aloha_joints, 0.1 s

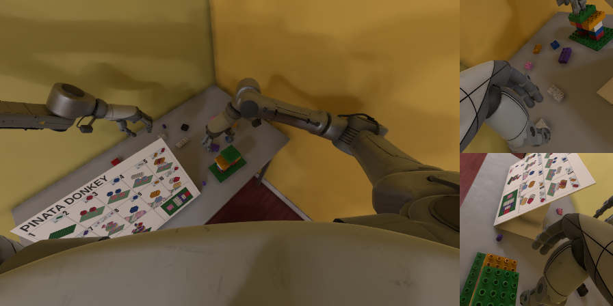R joints 47 35 -56 116 78 -71 -30, 481 10 157, -1 0 -100, -29 96 0, 69, tips 12 8 134, 26 94 136, 7 94 136, -11 44 71. L joints 79 80 -120 99 -19 21 88, 557 330 169, 0 0 -100, -44 90 0, 42, tips 14 -22 134, 26 -80 135, 7 -80 135, -11 -43 71. Torso joints 791. Base. Camera 122 -3 712, 49 -4 -87, -7 -100 0
[1.385, 1.389, -2.103, 1.736, -0.336, 0.368, 1.533, 0.40, 0.014, -0.022, 0.134, 0.026, -0.080, 0.135, 0.007, -0.080, 0.135, -0.011, -0.043, 0.071, 0.821, 0.605, -0.979, 2.029, 1.368, -1.234, -0.517, 0.67, 0.012, 0.008, 0.134, 0.026, 0.094, 0.136, 0.007, 0.094, 0.136, -0.011, 0.044, 0.071, 0.791, 0.000, 0.000, 0.000]

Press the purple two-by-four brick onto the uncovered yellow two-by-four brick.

[1.384, 1.389, -2.103, 1.737, -0.337, 0.367, 1.533, 0.41, 0.014, -0.021, 0.134, 0.026, -0.080, 0.135, 0.007, -0.080, 0.135, -0.011, -0.043, 0.071, 0.804, 0.577, -0.976, 1.983, 1.245, -1.190, -0.380, 0.67, 0.011, 0.009, 0.134, 0.026, 0.094, 0.136, 0.007, 0.094, 0.136, -0.011, 0.044, 0.071, 0.791, 0.000, 0.000, 0.000]
